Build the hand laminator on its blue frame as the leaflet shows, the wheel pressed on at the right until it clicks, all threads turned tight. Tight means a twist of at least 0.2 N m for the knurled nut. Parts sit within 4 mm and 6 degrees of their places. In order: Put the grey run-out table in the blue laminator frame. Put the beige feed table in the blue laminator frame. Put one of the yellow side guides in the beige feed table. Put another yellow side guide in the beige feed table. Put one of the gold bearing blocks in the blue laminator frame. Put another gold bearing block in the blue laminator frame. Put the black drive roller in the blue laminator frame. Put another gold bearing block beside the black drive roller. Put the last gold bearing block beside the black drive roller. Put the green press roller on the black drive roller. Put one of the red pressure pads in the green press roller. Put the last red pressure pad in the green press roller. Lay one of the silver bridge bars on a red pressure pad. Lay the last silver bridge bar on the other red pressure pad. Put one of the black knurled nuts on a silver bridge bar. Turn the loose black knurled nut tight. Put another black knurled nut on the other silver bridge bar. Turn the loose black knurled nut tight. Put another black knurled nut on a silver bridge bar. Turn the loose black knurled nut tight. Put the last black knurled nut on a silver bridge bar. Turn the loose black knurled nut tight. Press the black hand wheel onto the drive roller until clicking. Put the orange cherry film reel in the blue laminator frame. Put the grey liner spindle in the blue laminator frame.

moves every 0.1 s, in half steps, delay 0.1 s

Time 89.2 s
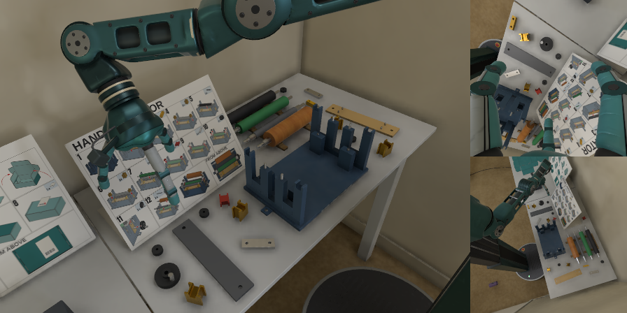C541 R453605365500600500434500575148t500416653i573542653m427542653e506534377

hold
R504514499500510498500t500506500i495497500m505497500e512534502
R510534500501526496500t500512500i490494500m510494500
R518554501503540495500i490494500m510494500
R524572498503556495500t500509500i491495500m509495500
R530586497503566493500t500506500i491495500m509495500
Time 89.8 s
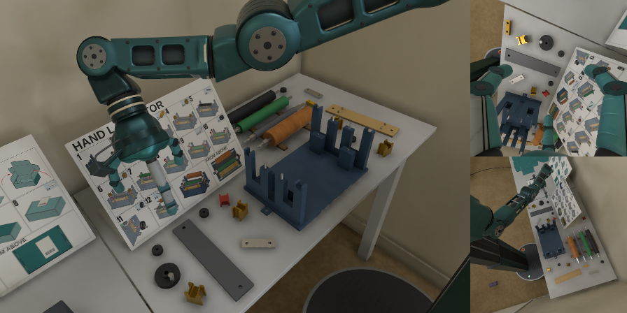C541 R456615365504600501458500591126t500428653i562536653m438536653e513553378

R532590497503570495500t500505500i491495500m509495500
R532590497504572499500t500505500i491495500m509495500
R536590498504572501500t500507500i491495500m509495500
R538588498504570501500t500508500i491495500m509495500
R538586498505570503500t500508500i496498500m504498500
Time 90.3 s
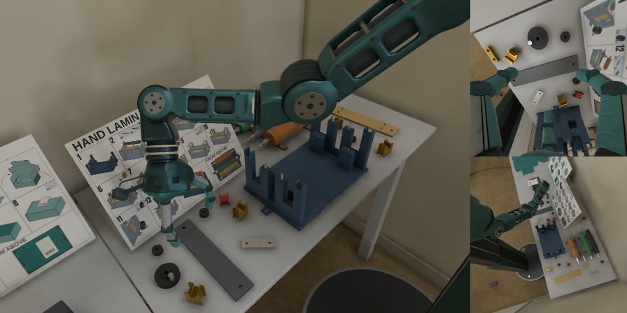C541 R466640364507600501523497597100t500438653i549528653m451528653e531578378

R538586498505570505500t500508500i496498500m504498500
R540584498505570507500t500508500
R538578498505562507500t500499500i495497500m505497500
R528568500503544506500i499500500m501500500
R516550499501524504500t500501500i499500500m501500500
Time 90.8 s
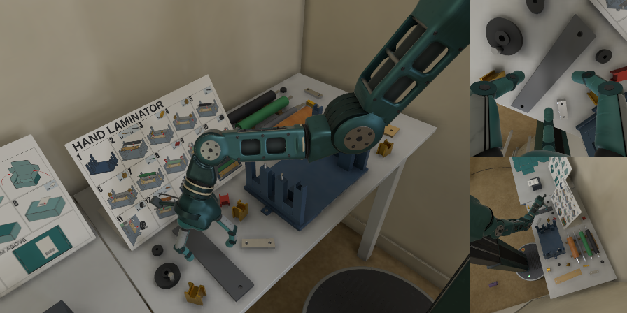C541 R475661363503600502573496569088t500444653i544525653m456525653e551591375

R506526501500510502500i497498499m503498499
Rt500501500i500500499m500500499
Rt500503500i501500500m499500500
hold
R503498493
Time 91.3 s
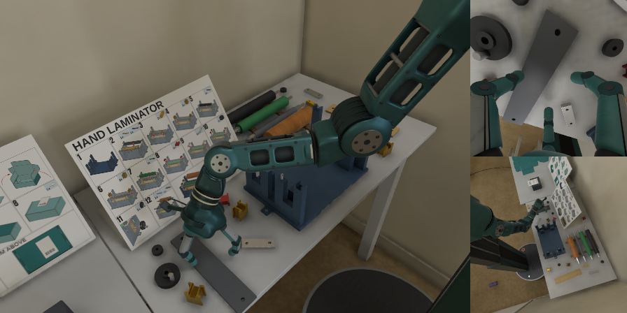C541 R476664363503600502576497565086t500448653i544525652m456525652e552592375

R503498479500498502500
R505498467500496502500
R505500465500494500500
R504502473
hold
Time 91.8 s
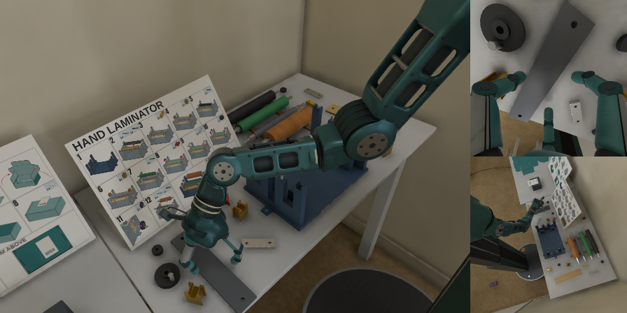C541 R477664356502600502574497568086t500449653i544526653m456526653e553592372

hold
R500500500
hold
R500508498
R500528500
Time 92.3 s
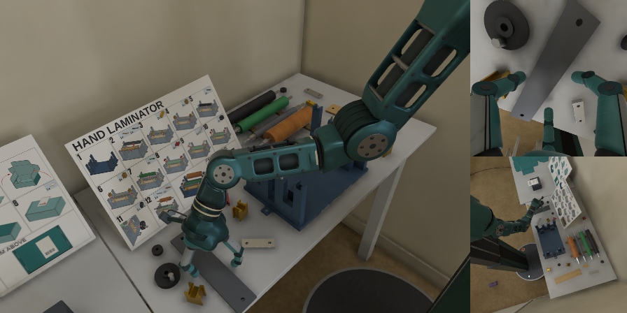C541 R477665356502600502574497568086t500449653i544526653m456526653e553592372

R500536500
R500522500502500498500
R498506500
hold
hold
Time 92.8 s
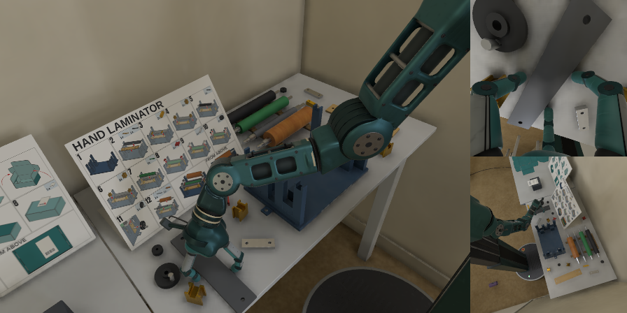C541 R476669356502600502574497568085t500450653i544526653m456526653e550591372

Rt500504500i496498500m504498500
Rt500510500i491495500m509495500
Rt500512500i490494500m510494500
Rt500512500i489494500m511494500
Rt500499500i489494500m511494500
Rt500504499i496498499m504498499
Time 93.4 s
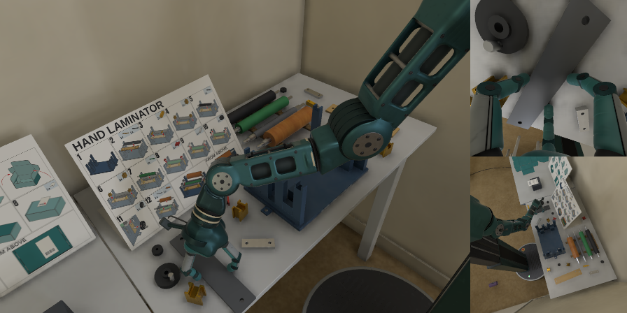C541 R476669356502600502574497568069t500455653i536521653m464521653e550591372

Rt500508498i492496497m508496497
Rt500514497i489494496m511494496
hold
Rt500514497i490494497m510494497
Rt500514498
R504506501500500500500
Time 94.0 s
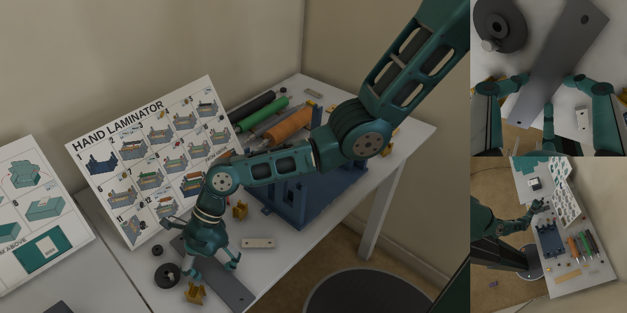C541 R476669356502600502574497568062t500454652i531518651m469518651e550591372

hold
hold
R502502500
R502496500
R502488502502496498500
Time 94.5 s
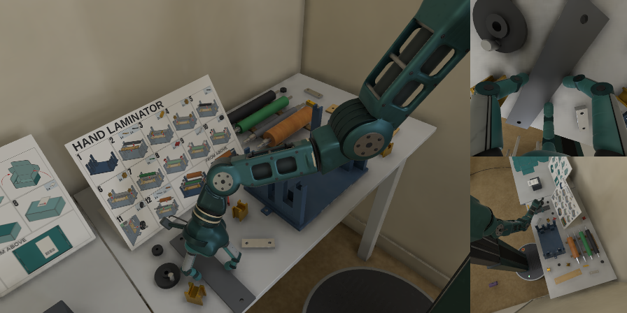C541 R477669356502600502574497568061t500454653i530517651m470518651e551591372

R503480504504486499500
R503470506508468499500
R506466509512448498500
R502464514514434500500
R500468514516426499500
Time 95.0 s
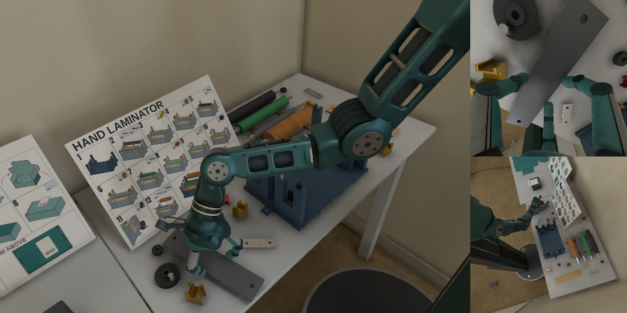C541 R478661358501599512545489589060t500453653i530517651m470517651e550590372

R496470513514422502500
R492472511512422502500
R489476510512422502500
R487480508512422502500
R487482506512422502500
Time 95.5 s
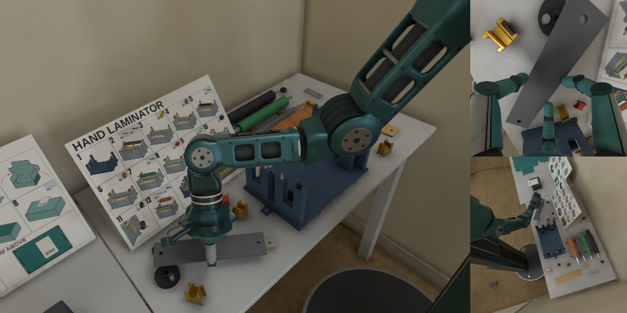C541 R475654361486597520475477594060t500453653i530517651m470517651e544587372

R485484508512422502500
R485488508514422502500
R485490506514422500500
R485490506516422499500
R483488507518424501500
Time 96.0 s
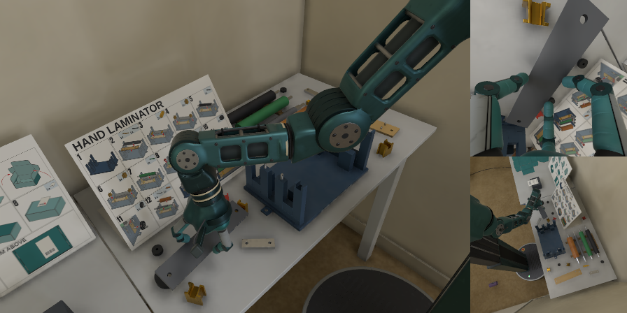C541 R470651363471594516420467549060t500453653i530517651m470517651e538583370

R485488506518424501500
R485484506518422501500
R486480504521422503500
R488476504521424503500
R494468503523424502500
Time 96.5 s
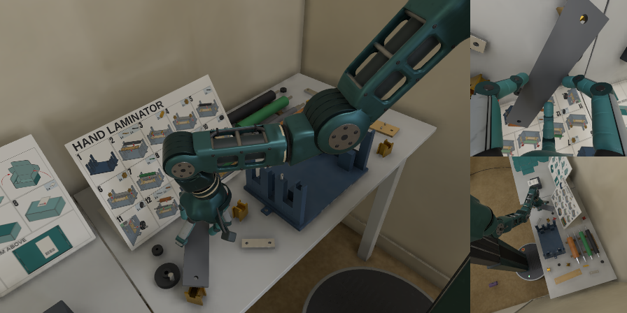C541 R466647365460591507410462478060t500453653i530517651m470517651e538583367

R496460503525424504500
R505452503527426504500
R511440504529426504500
R521426505531428503500
R529414506535428503500
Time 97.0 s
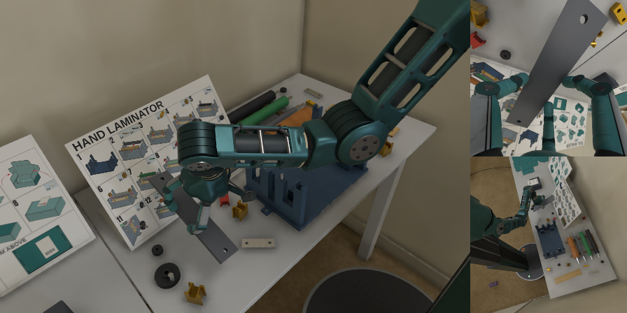C541 R468632366455589500449474418060t500453653i530517651m470517651e548589366

R541402504535432503500
R547396501535438501500
R542408497529452502500
R530432495518468501500
R516464498508482501500
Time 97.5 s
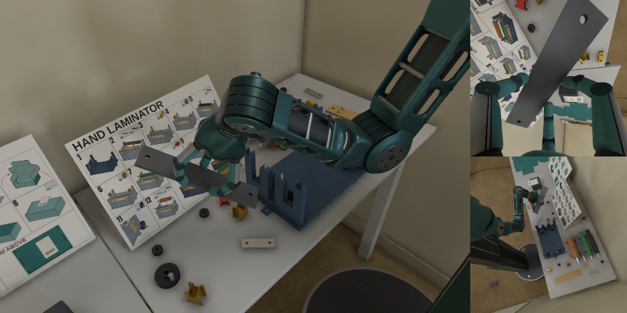C541 R478607366453589501496499400060t500453653i530517651m470517651e557593365

hold
R500500500
hold
hold
B501500494
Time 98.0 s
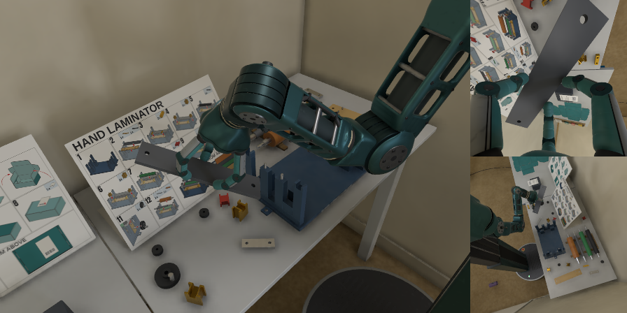C541 R479606366453589501499500400060t500453653i530517651m470517651e557593365

B503500484
B505500472
R499500504 B507500461
B509500451
B510499443
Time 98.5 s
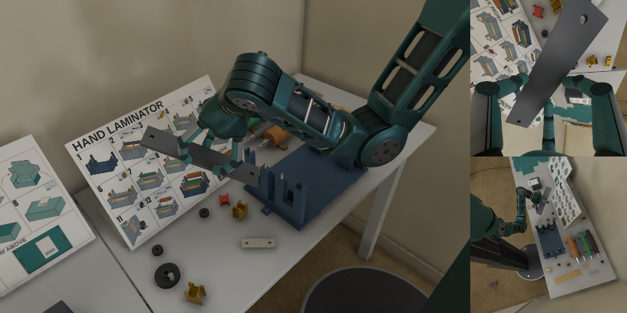C541 R478606382454588506488500401060t500453653i530517651m470517651e556593372

B511499435
R502498502 B513499429
B514499425
R500500502500502500500 B514499423
R500500502 B514499421
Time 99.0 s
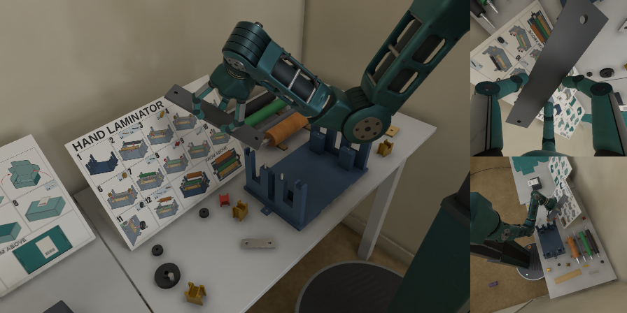C541 R485606420457589518461500408060t500453653i530517651m470517651e557593390

B514499422
B514499424
B513499428
B512499434
B510499441
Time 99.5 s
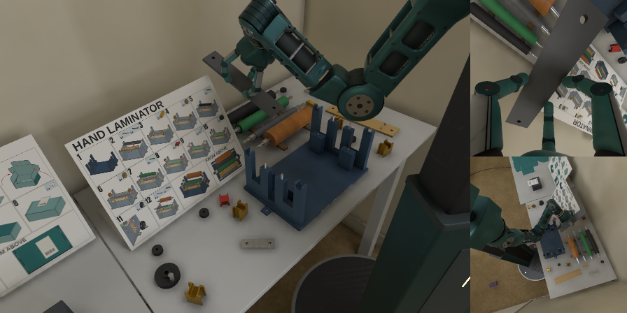C541 R502606457464589529437500422060t500453653i530517651m470517651e563593407

B509499449
B507499459
R499498496 B506499469
B504500480
hold
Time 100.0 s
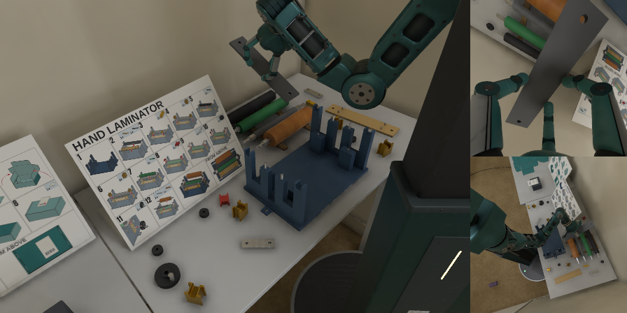C541 R515606473468589534427500432060t500453653i530517651m470517651e568593416

R498500498502498500500
hold
hold
hold
hold
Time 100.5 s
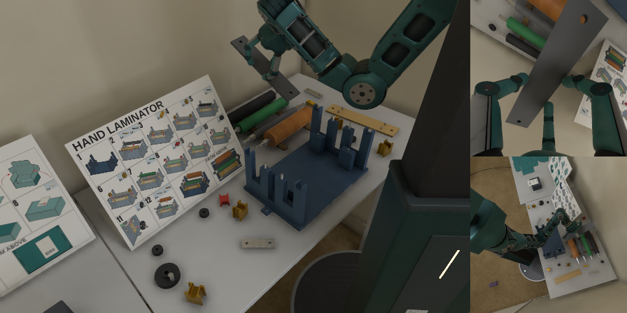C541 R514606473468588535427501431060t500453653i530517651m470517651e568593415

R509508482499482492500
R518516463498460484500
R526522445499444480500
R530528434498436476500
R534530432496432474500
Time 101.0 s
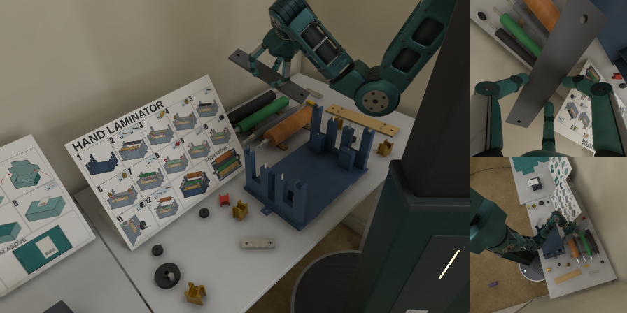C541 R519611461471593521459508409060t500453653i530517651m470517651e577597410

R534530432496430474500
R532530432496430476500
R532530432496430476500
R534532432496430476500
R534532432496430476500
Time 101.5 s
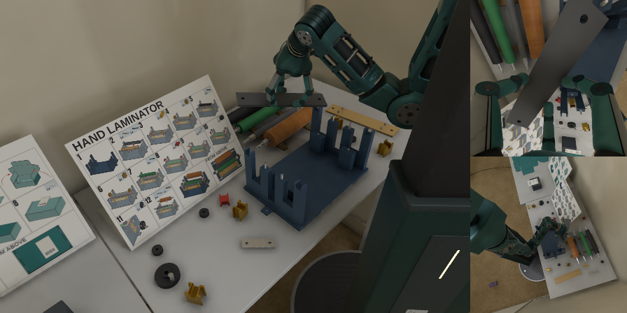C541 R528620442487599503525506403060t500453653i530517651m470517651e592600402

R533534430496430476500
R532540436497436478500
R522550458496458486500
R509558482497480494500
R503560495
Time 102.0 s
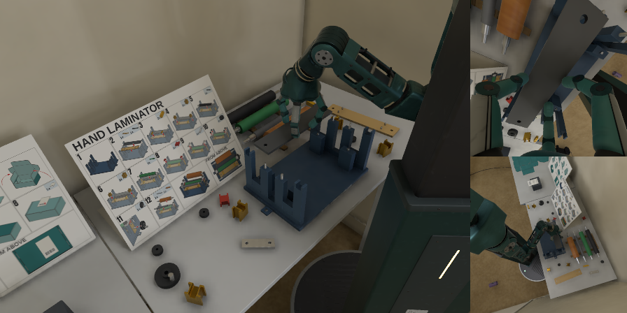C541 R535632429502600498566497425060t500453653i530517651m470517651e603600398

R502558500
R500552500
R500544500
R500526500
hold
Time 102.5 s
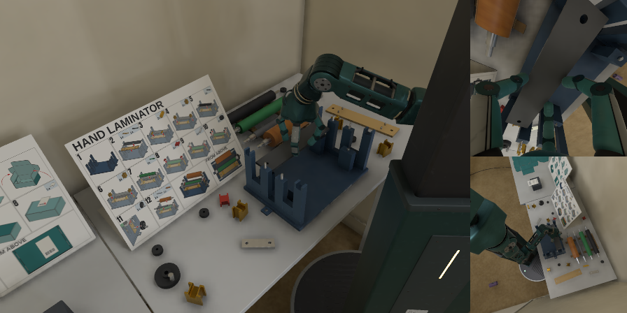C541 R535645429503600497566496425060t500453653i530517651m470517651e607600396

hold
hold
hold
R500508498
R499518496498500500500
R502520498
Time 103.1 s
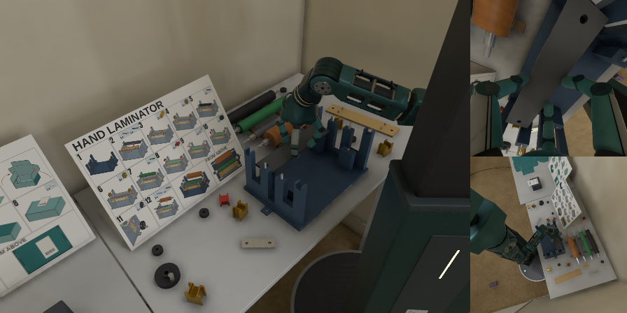C541 R535647428502600497566496425060t500453653i530517651m470517651e607600396

R502516500
R500508500
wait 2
R500504500t500513498i495497499m505497499
Rt500506499i503502501m497502501
Rt500498500i511507502m488507502
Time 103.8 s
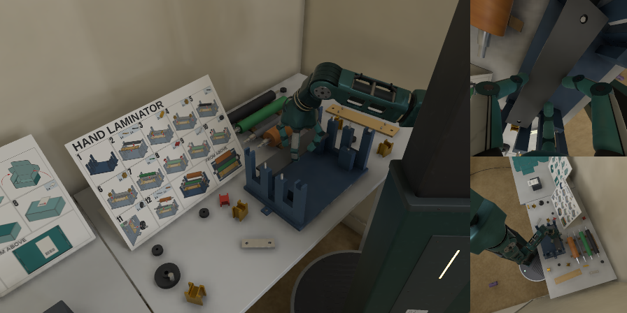C541 R535649428502600497566496425060t500453653i530517651m470517651e608599396

Rt500495500i515508502m485508502
Ri515509501m485509501
Rt500496500i509505500m492504500
Rt500499500i503502500m498501500
Ri499500500
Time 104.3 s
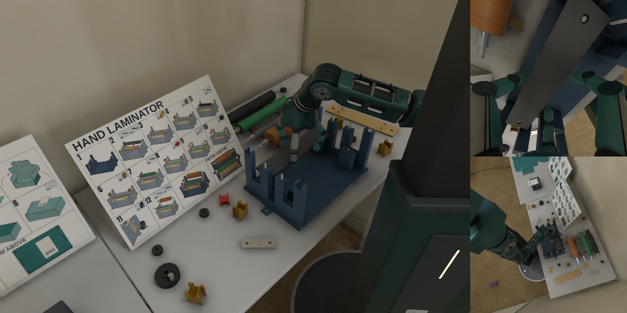C541 R535649428502600497566496425088t500448653i546526653m455526653e608599396

hold
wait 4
R500498500
hold
hold
R503484504500502500500
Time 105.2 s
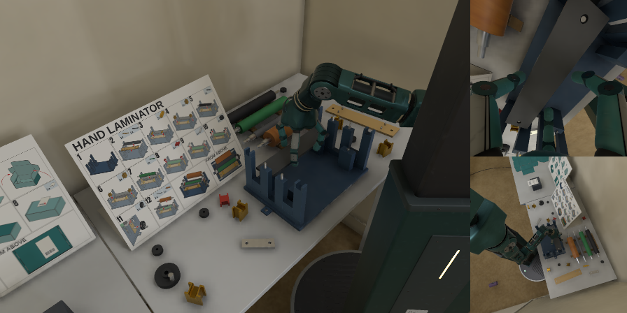C541 R535649428502600497566496425086t500448653i545526653m455526653e608599396

R507456509502506500500
R526436524507516503500
R554430546511530506500
R577436563513542508500
R586446571513546508500
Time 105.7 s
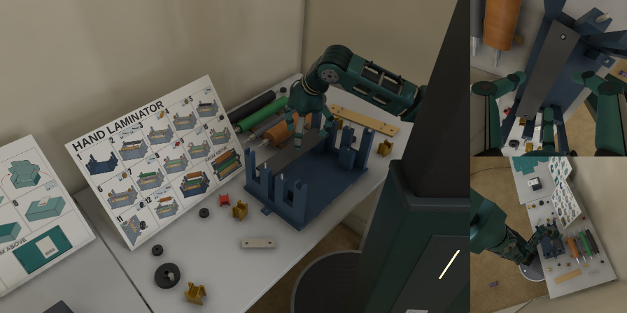C541 R543635436498600503553503415086t500448653i544526653m456526653e612599393

R589460575511548506500
R589478577509552503500
R589498577504556497500
R591518577497558494500
R587538577493558495500
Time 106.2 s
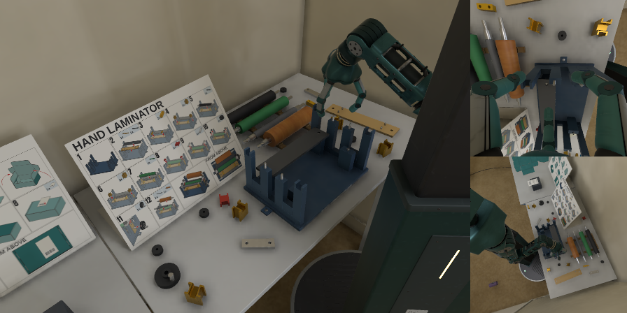C541 R567629456498600510507510401086t500448653i544526653m456526653e608598386

R581554578491558497500
R573566580492556501500
R567576579494556501500
R565580577494554501500
R562582575494554501500
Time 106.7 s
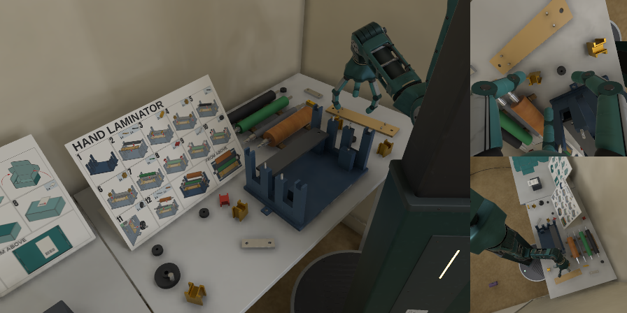C541 R588645476500600501456501410086t500448653i544526653m456526653e598600399

R553576565494546503500
R537564545496532503500
R522544525500518500500
R507520509
R500506500
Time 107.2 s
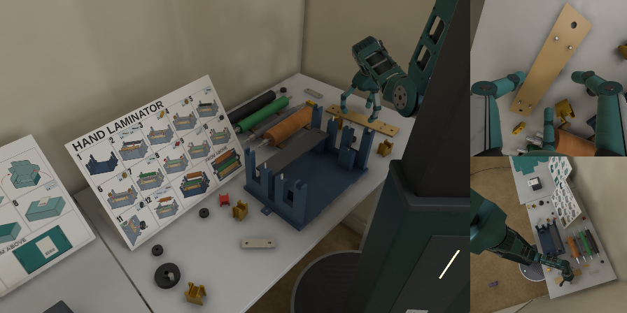C541 R599662488498600497431496428086t500448653i544526653m456526653e596599411

hold
R500500500500500500500
R500508502
R499524504500502500500
R499534504
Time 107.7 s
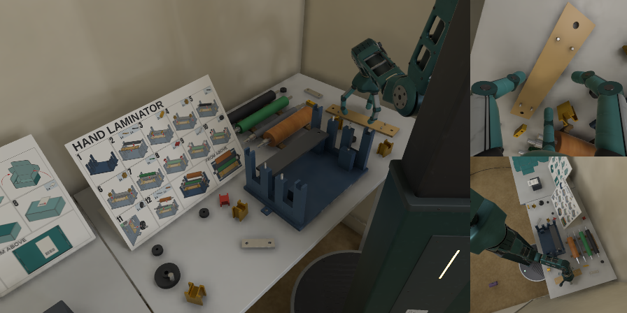C541 R599663488498600497431497428086t500448653i544526653m456526653e596599412

R498536502
R500526500
R500512500
R500506498
hold
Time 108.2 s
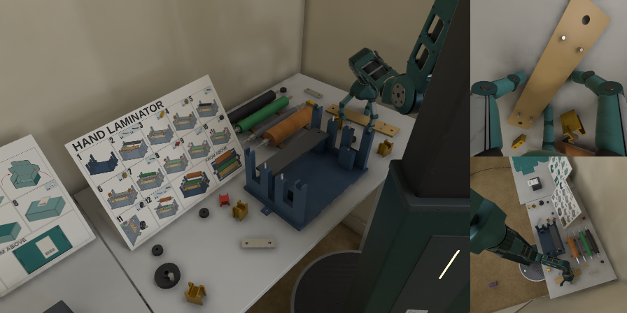C541 R598669489499600498430498428086t500449653i544526653m456526653e596599413

hold
Rt500506500i495497500m505497500
Rt500511500i490494500m510494500
Rt500512500i490494500m510494500
Rt500512500i489494500m511494500
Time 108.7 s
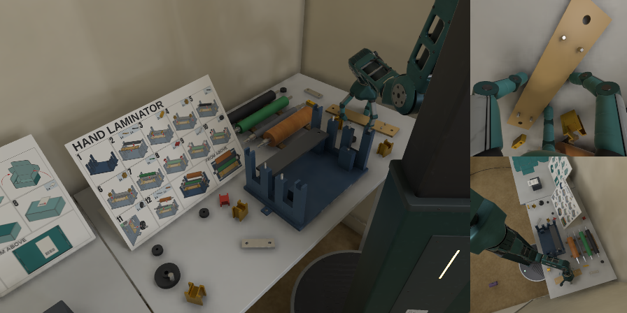C541 R598669489499600499431498428072t500454653i538522653m462522653e596599413

Rt500501500i496497500m504497500
Rt500505498i495497498m505497498
Rt500509498i490495497m510494497
Rt500513497i488493496m512493496
Rt500513498
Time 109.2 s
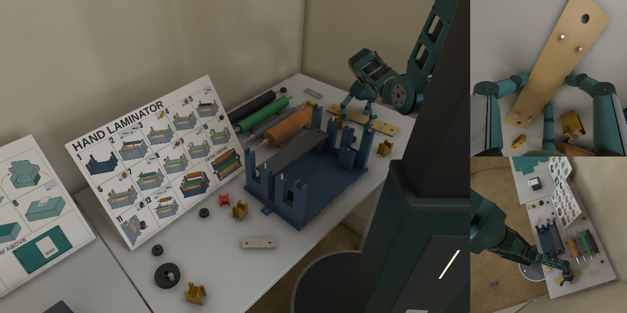C541 R598669489499600498431498428065t500454652i533519652m467519652e596599413

Rt500514498i490494497m510494497
Ri491495498
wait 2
R500502498
R500498498
R500490498
R497482494500498500500
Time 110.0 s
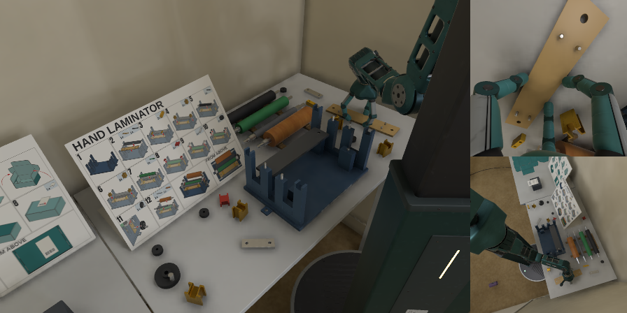C541 R598668488498600497431497428060t500453652i529517651m471517651e596599413

R492468489502494502500
R485456480503490504500
R476440465501484504500
R466424451503476506500
R458416440506470509500
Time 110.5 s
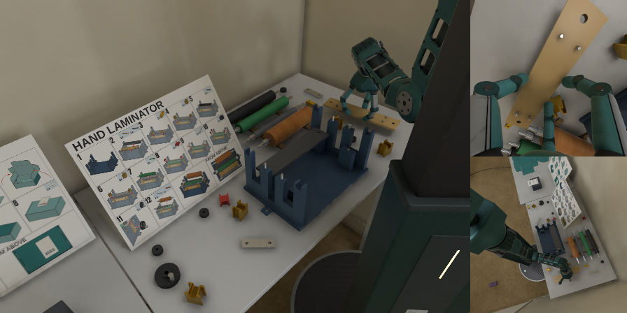C541 R593654481495600499440497420060t500453652i529517651m471517651e597600403

R455410434506468513500
R452410429506466513500
R448416427506462509500
R445430424503458504500i494496498m505496499
R441446418500454500500i494496498m505496499
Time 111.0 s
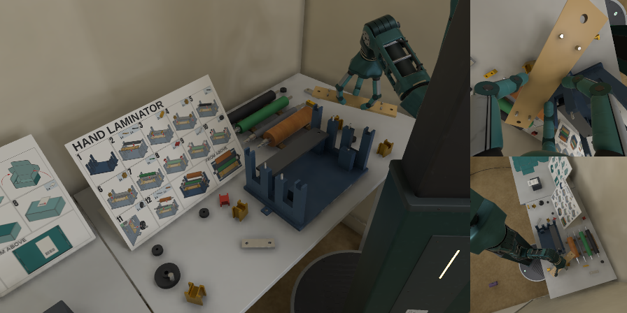C541 R579632462487599502470498405060t500453652i529517651m471517651e603599387

R435464409497450492500i495496498m505496498
R432478403496446486500i495495498m505495498
R436492401497444482500i495495498m505495498
R440504400499444480500i495495498m505495498
R443508398499444484500i495495498m505495498
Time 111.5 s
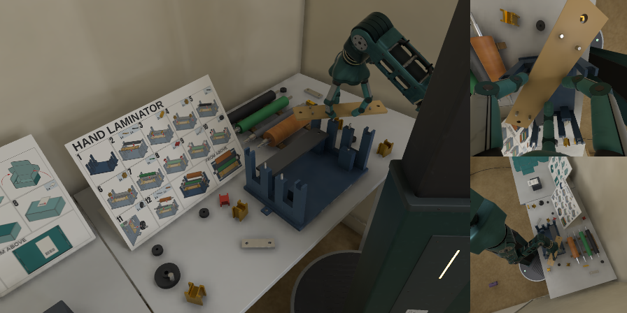C541 R563627437502600498519498402060t500453652i529517651m471517651e615598388

R447508395498444488500i495495498m505495498
R457504393496442499500i495495498m505495498
R467500394495444507500i495495498m505495498
R481516420495458509500i495495498m505495498
R491540457495476507500i495495498m505495498
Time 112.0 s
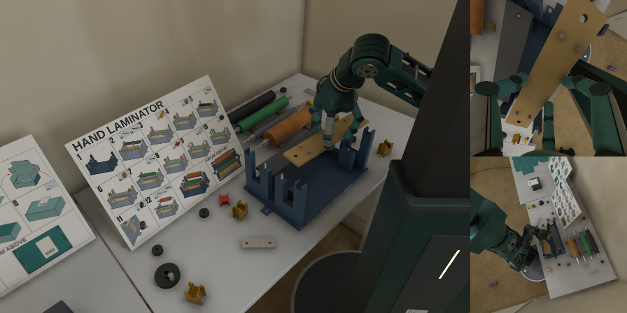C541 R552629411504600500563497422060t500453652i529517651m471517651e622597401

R497556482497490505500i495495498m505495498
R499558494i495494498m505495498
R500554500i495494498m505494498
R500550500i495494498m505494498
R500532500i495494498m505494498
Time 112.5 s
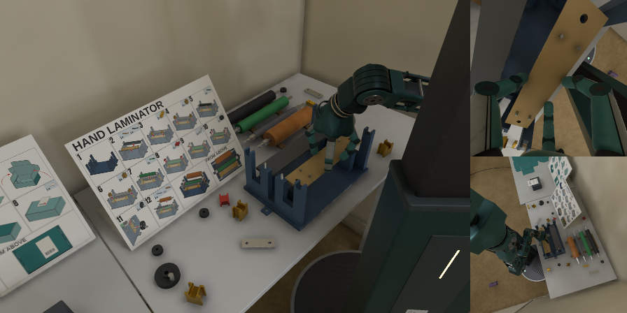C541 R552644409502600498566497425060t500453652i529517651m471517651e627595402

R500512500i495494498m505494498
Ri495494498m504494498
Ri495494498m504494498
Ri495494498m504494498
R500506500498500498500i496494498m504494498
R502514500495500497500i496494498m504494498
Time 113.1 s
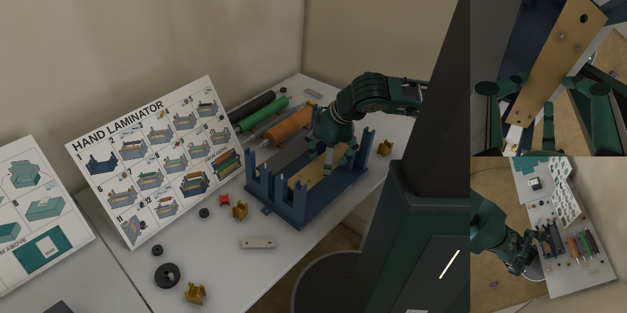C541 R552646409503600498566496425060t500453652i529517651m471517651e628595402

R500516500i496494498m504494498
R500514500i496494498m504494498
R500510500i496494498m504494498
Ri496494498m504494498
Ri496494498m504494498
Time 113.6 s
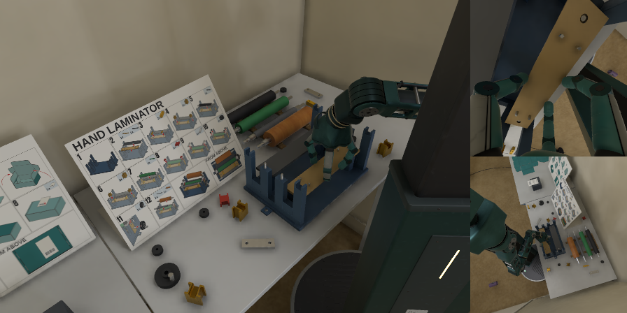C541 R552649409504600496566495425060t500453652i529517651m471517651e628595401

Ri496494498m504494498
Rt500512498i497494498m503495498
Rt500505499i499498499m501498499
Rt500499500i501500500m499500500
Rt500499500
Rt500498500i502501500m498501500
Rt500498500i503502500m497502500
Rt500496500i506503501m494503501
Rt500494500i512507501m486508501
Rt500497500i511506501m488507501
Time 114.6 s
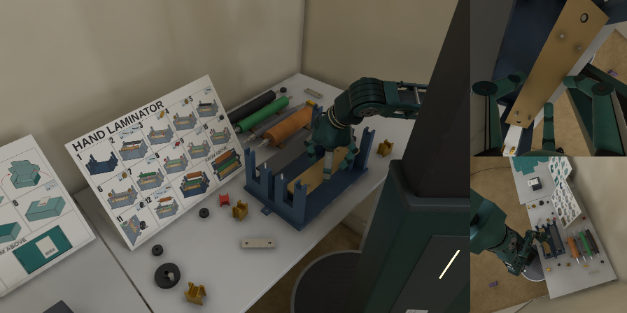C541 R552649409503600496566495425069t500448652i533519651m467519651e628595401

Rt500501500i508505501m492505501
R500498500t500503500
R499480504500502500500t500503500
R494456511500506500500t500502500
R483456543504522499500
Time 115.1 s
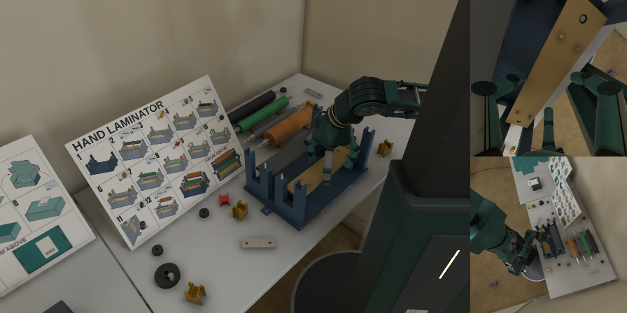C541 R552646409503600496565495424084t500449652i543525652m457525652e626595400

R468472580508542497500
R462482603508554499500
R461484609506556501500
R461486611507554503500
R461484613505554503500
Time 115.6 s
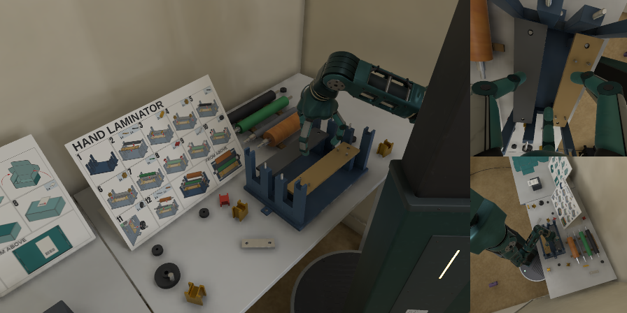C541 R543639432502600499529499404084t500449653i543525652m457525652e605600397

R463484611503554506500
R465484609503552504500
R472488591502542502500
R478490568502530502500
R488494538502518502500
